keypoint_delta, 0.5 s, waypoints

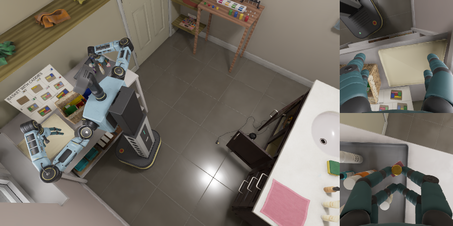R -645 1319 1193, 12 94 32, 94 1 -35, 12, tips 19 -13 131, 19 15 131, -19 6 128, -19 -5 128. L -845 1188 413, -3 100 4, -76 0 -66, 112, tips 19 66 131, 19 -66 131, -19 -66 131, -19 66 131. Base. Camera 2210, -3 90 44, 100 3 0

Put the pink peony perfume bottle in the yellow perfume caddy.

R481387461508499495486499506t500514495i500478490m500490495r500510495 L500500500500500499500500499i500500500m500500500r500500500 B500500500
